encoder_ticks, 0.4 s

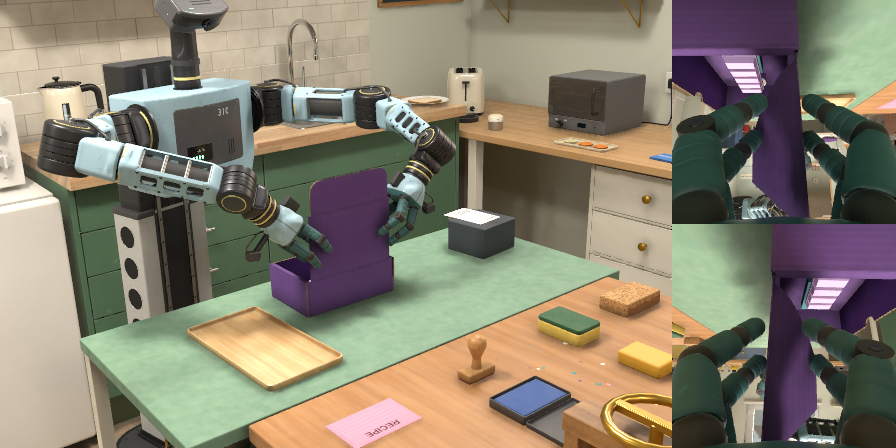R joints 107 53 -119 102 -48 37 38, 521 -104 131, 19 68 -71, -97 25 -2, 29, tips 19 -23 131, 19 22 131, -19 31 131, -19 -24 131. L joints 90 29 -100 62 -40 71 6, 562 58 133, -16 -69 -71, 97 -24 2, 27, tips 19 22 131, 19 -21 131, -19 -27 132, -19 23 131. Torso joints 646. Base. Camera 1486 -1147 653, -62 72 -31, 76 65 -4
3262,2653,697,3207,1498,2474,2476,29,19,-23,131,19,22,131,-19,31,131,-19,-24,131,3077,2382,914,2750,1592,2851,2114,27,19,22,131,19,-21,131,-19,-27,132,-19,23,131,646,0,0,2048

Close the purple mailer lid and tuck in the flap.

3253,2747,707,3205,1512,2539,2396,30,19,-22,131,19,23,132,-19,26,132,-19,-23,132,3105,2411,911,2699,1583,2925,2083,28,19,21,130,19,-22,131,-19,-24,132,-19,22,131,646,0,0,2048
